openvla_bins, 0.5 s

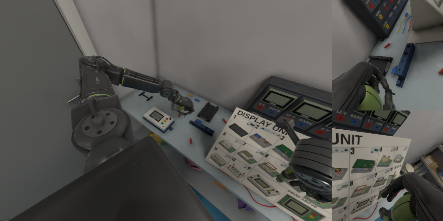R 367 210 341, 0 66 75, 100 5 -4, 19, tips 15 30 124, 24 64 125, 6 64 125, -10 41 66, -22 39 59. L 114 25 673, 4 67 74, -99 14 -7, 2, tips 18 -34 106, 18 -57 108, 7 -45 63, -10 -43 56, -22 -42 51. Base. Head 53 49. Camera 597, 0 -66 -75

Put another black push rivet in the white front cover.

128 128 128 128 128 128 49 128 128 128 128 128 128 128 128 128 128 128 128 128 128 128 42 101 154 127 119 119 0 128 128 128 128 128 128 128 128 128 128 128 128 128 128 128 128 128 128 128 128
